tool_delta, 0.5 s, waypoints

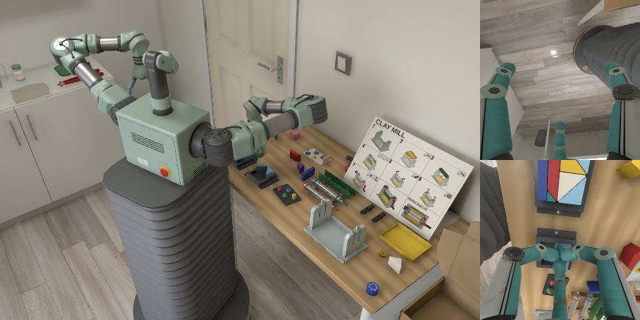R 23 1100 1484, 0 100 0, 98 0 20, 5, tips 0 -11 132, 9 5 132, -10 5 132. L -435 883 1655, 0 100 0, 82 0 -57, 142, tips 0 82 147, 71 -41 147, -71 -41 147. Base. Camera 1187, -2 60 80, 100 4 0

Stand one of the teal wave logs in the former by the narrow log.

R470486510500500423495t500501499i496498497m504498497 L500500500500500500500 B500500500
